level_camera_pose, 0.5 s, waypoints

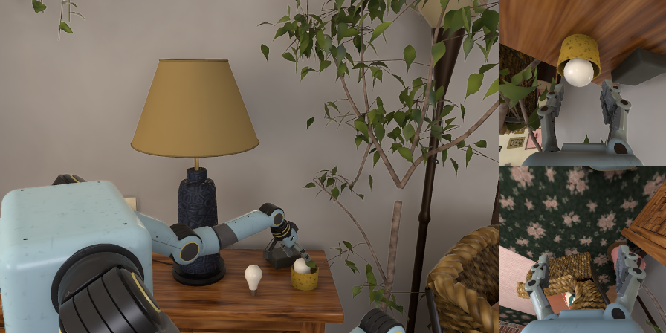R 256 753 707, -1 100 -1, -47 0 88, 104. L 182 699 1362, 47 80 37, -61 0 79, 64. Camera 812, 0 27 96, 100 -1 0
R564688427499600499453500588104 L545675591547580537439500579064

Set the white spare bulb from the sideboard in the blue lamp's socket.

L538667588534590527436501577064
